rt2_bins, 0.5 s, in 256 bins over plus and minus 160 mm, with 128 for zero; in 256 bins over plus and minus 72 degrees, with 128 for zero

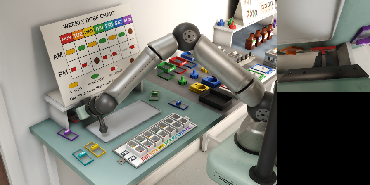R 592 430 883, 82 -1 -58, 1 100 0, 11. Base. Camera -356 1006 1616, 62 -60 -51, -70 -72 -1

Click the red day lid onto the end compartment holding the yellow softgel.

0 54 126 147 128 128 86 237 128 128 128
